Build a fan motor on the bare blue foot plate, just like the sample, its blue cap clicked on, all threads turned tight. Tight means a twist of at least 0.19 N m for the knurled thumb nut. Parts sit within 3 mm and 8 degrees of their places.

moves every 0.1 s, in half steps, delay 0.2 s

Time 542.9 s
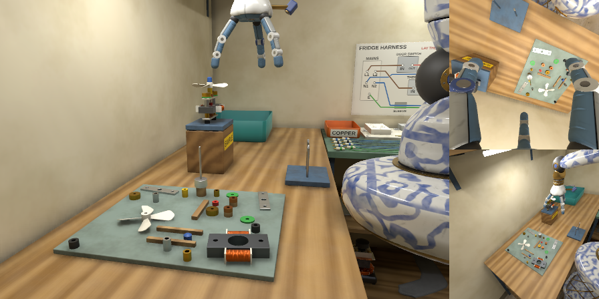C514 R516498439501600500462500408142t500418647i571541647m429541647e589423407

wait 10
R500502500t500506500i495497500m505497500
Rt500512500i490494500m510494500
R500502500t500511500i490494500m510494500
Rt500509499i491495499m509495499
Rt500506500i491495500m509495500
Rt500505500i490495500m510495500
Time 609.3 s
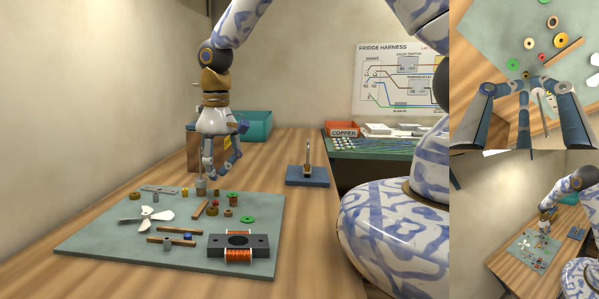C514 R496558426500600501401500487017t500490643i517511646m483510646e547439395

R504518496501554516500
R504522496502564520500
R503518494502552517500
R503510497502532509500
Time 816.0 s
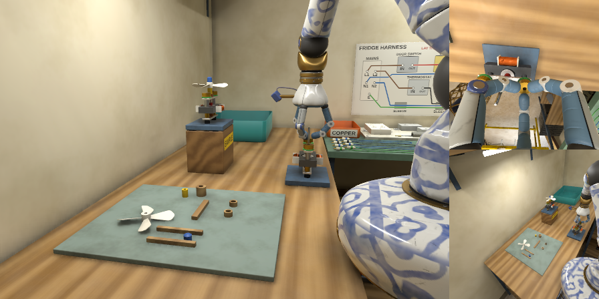C514 R557548469500600500567500574014t500485632i513507632m487508632e559436404

R499508499500616500500
R499508499500618500500t500499501
R499506499500588500500
R500496500499502499500m499499502
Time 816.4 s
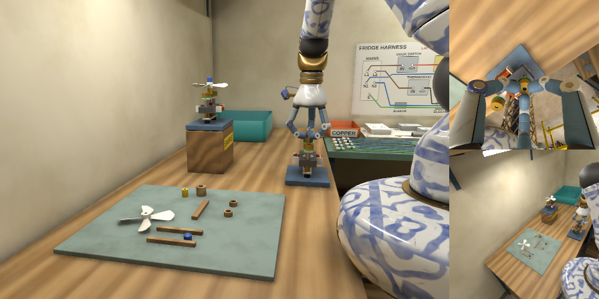C514 R557548469500600500600500501014t500485632i513507632m487508632e553439402

R501490499499424499500t500499502i500502502
R501490499500394500500t500500501i500501501
R500496500500388500500m500500499
R500500500500388500500t500500499i500499499
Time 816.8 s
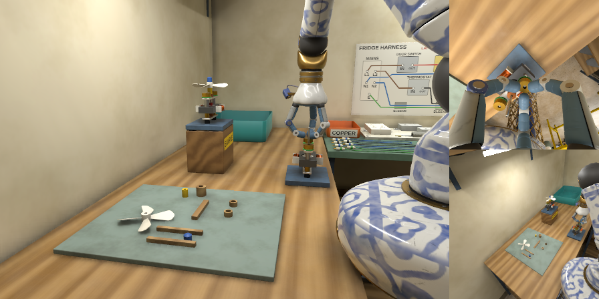C514 R558547469500600500599500515015t500484633i513508633m486507633e552439402

R501504501500402500500
R500510500500444500500
R500514500500496500500
R500510500500556500500
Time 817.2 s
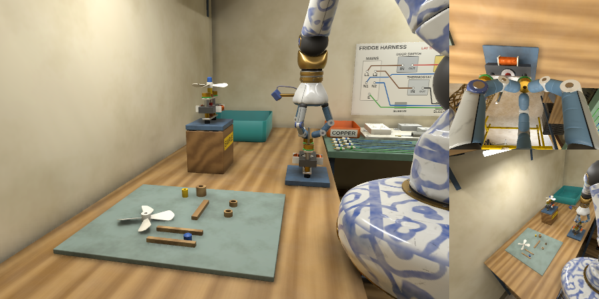C514 R558548469500600500562500579015t500485633i513508633m487507632e559436403

R500508500500598500500t500500501
R500508500500612500500e461516493
R500508500499616501500i499501502m500501502e458520493
R500508500499616501500t500500502
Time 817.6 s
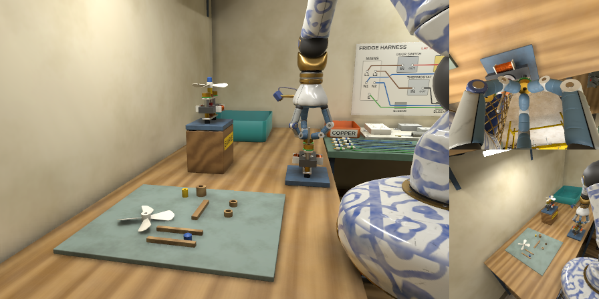C514 R557549469500600500585500552014t500485632i514507631m487507631e556437403

R499504499500588500500i499502502m499501502
R499496499500502500500t500499502m499501502
R501490499500426500500
R503490500501394499500
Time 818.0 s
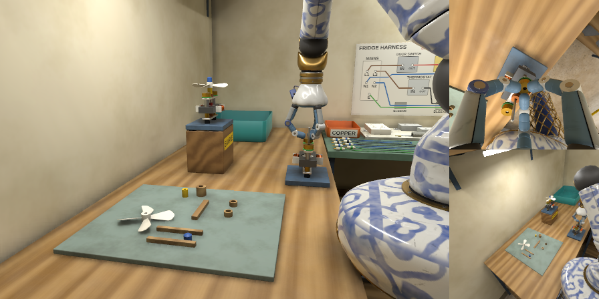C514 R557548469500600500597500478013t500486632i514507632m488508632e549441401

R500496500501388499500t500500499m500500499
R500500500500388500500i500499499
R501504501500400500500
R500510500500444500500
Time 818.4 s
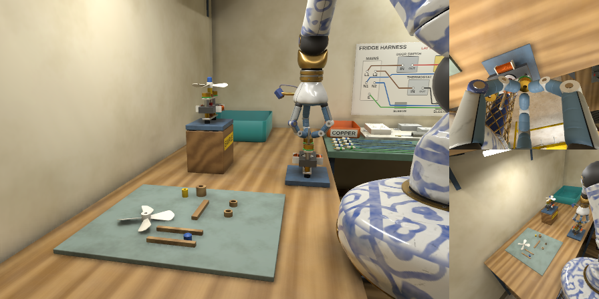C514 R557547469500600500589500545015t500485633i513509633m487508633e555437402

R499514499500498500500
R500510500500554500500
R500508500499596501500m500499501
R499508501499614501500i500501501
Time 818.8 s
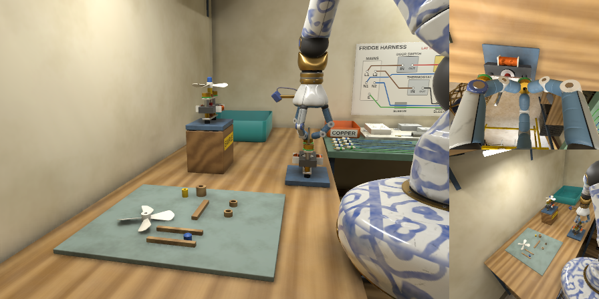C514 R558549469500600500567500574014t500485632i513507632m487508632e558437403

R500506500499616499500m499499502
R499506499499616499500t500499502i500501502
R499504499500588500500
R500496500500502500500i500502502
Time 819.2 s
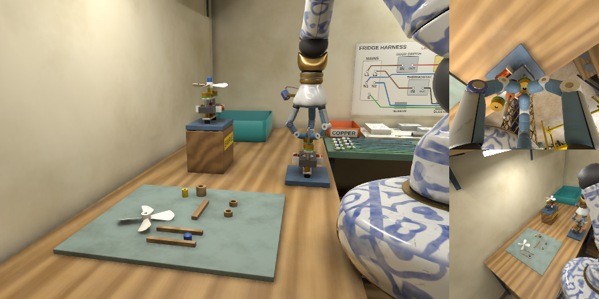C514 R558549469500600500600500501013t500485632i513507632m488508632e552439402

R500490500500424500500m498499502
R500490500500394500500m499500501
R500494500500388500500i500500499m500500499
R500500500500386500500t500500499i500499499
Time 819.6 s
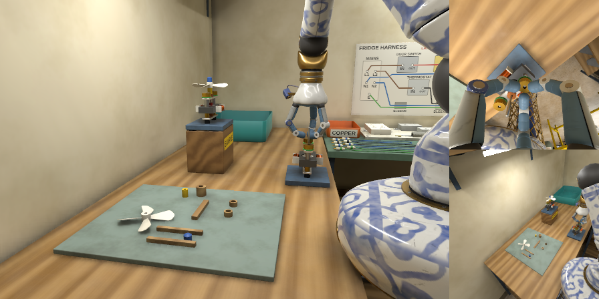C514 R557547469500600500599500514015t500484633i513508633m486507634e552439402

R500506500500400500500
R501510501500444500500
R500514500500498500500
R500510500500556500500
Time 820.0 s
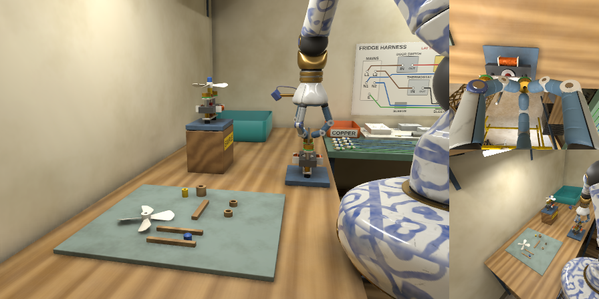C514 R557548469500600500561500579015t500484633i513508633m487507632e558437403

R499508499500596500500t500500501
R499506499500612500500
R499506499499616501500m500500502
R499506499499616501500t500499502i500501502m499500502e456520494
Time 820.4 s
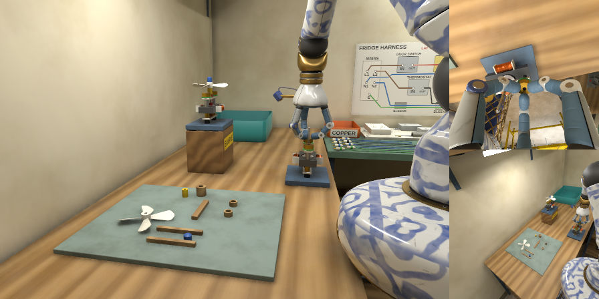C514 R557549469500600500590500543014t500485632i513507632m487508631e556438403

R499506499500604500500
R499506499500560500500i500502502
hold
Rm498501502
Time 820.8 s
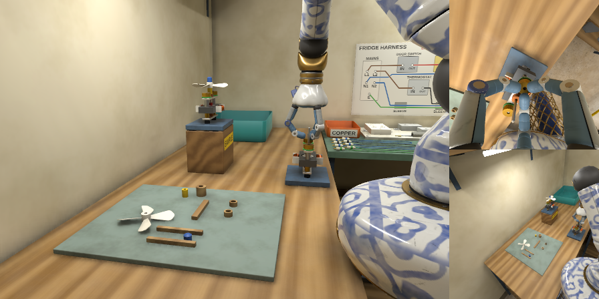C514 R557549469500600500596500473013t500486632i513507632m488507632e548441401

Rt500498502m497501502
R500504500499488499500i500503502
R500498500499446499500
R500492497500406500500m497501502
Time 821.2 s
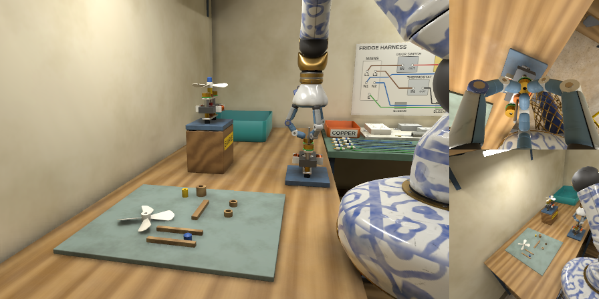C514 R557549469500600500594500467013t500486632i513507632m488507632e547441401

R501492499501390501500i501501502m498501502
R501496501501388499500t500500499i501499500m501500500
R500502500501386499500t500501499i500498499m502500499
R500504500500402500500
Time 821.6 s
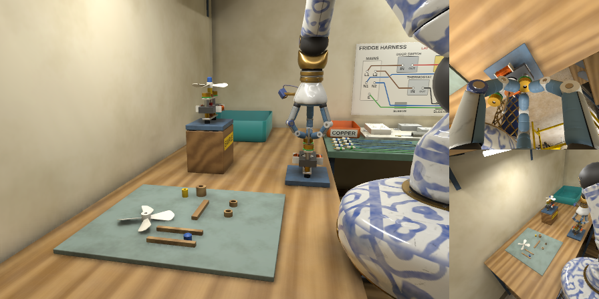C514 R558547469500600500594500535017t500484634i513509634m485508634e553438402

R500510500500444500500m501499499
R499514501500498500500
R500512500499556501500
R500510500499596501500
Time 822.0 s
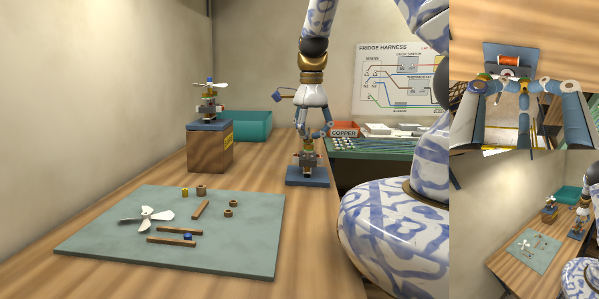C514 R558549469500600500560500580014t500485632i513508632m487508632e558437403

R499510499499612501500
R499510499500616500500
R499510499499616499500i500501501
R499506499497588500500m499500502
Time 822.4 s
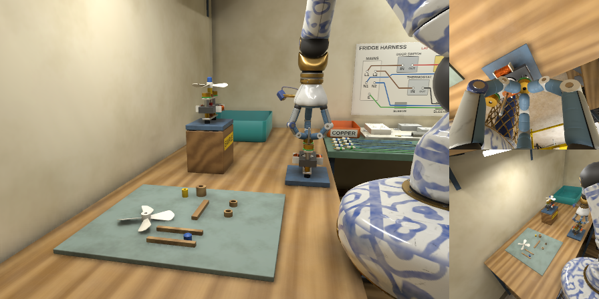C514 R558549469499600500597501523013t500485632i513507632m487508632e554438403

R499498499500502500500t500499502i500502502
R500490500500426500500m498500502
R500492500500394500500t500499501
R500496500501386499500i500499500m500500499
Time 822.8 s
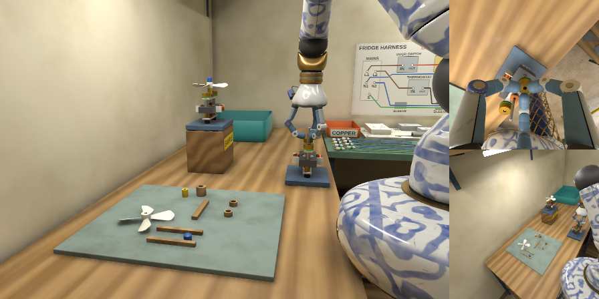C514 R557548469500600500600500494014t500485633i513508633m487507633e549440401

R501500499501388499500t500500499i500499499
R500504500500402500500
R501512501500444500500
R500514500500498500500
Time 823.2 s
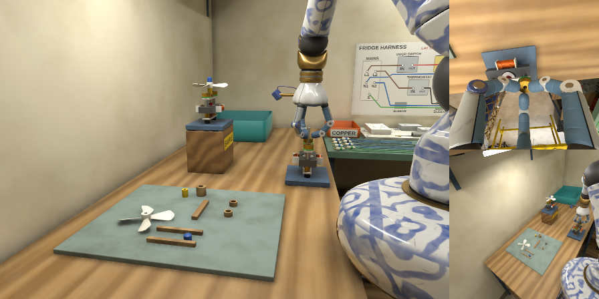C514 R558548469500600500571500570015t500484633i513508633m487507632e557437402

R500510500499556501500
R500510500499596501500
R499508499500614500500m499500502
R499508499500616500500t500499502i500501502
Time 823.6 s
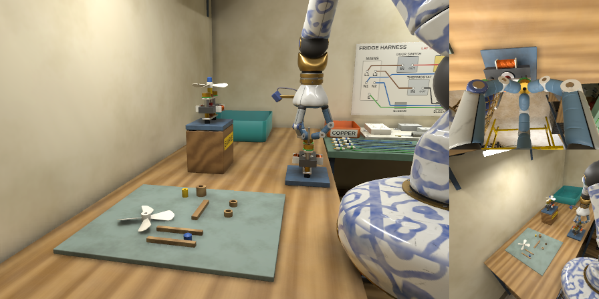C514 R558549469500600500573500568014t500485631i514507631m487507631e557437403

R499508499499616501500
R499506499499588501500i499501502e463520496
R499498499499502499500t500499502m498501502
R499490499500426497500t500499502i499502502m498501502
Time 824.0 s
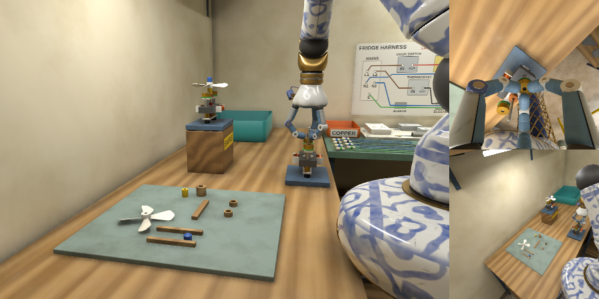C514 R558549469500600500598501483014t500485632i514507632m488507632e550440402

R501492499500394500500
R503496500500386500500t500500499i500500499m501500500
R501500501500386500500i500499499m501500499
R500504500500402500500
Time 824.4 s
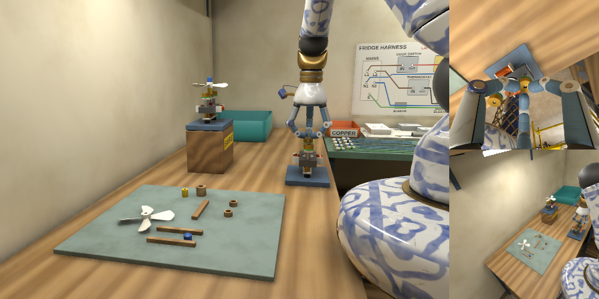C514 R558548469500600500594500535016t500484634i513509634m486508633e552439402

R500510500500444500500
R500514500500496500500
R500510500500556500500
R497508500499598501500t500500501
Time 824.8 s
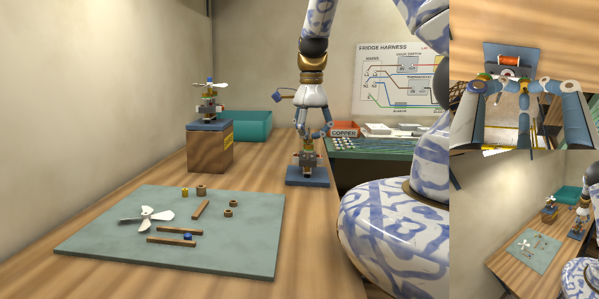C514 R558549469500600500560500580014t500484632i513508632m487508632e558437403

R497508500499612501500
R499508499500616500500m499499502
R499508499500616500500t500500502i501501502
R499506499500588500500
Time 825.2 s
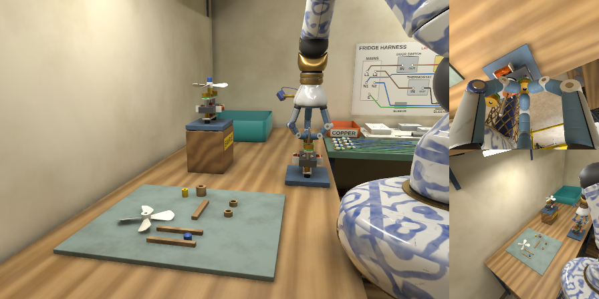C514 R557549469500600500597500523014t500485632i513507631m488508631e553439403

R500496500499502499500t500499502m498499502
R500490500499424499500i500502502m497499502
R500492500500394500500i500501501m499500501
R501496499501390501500t500500499i499500500m500501500
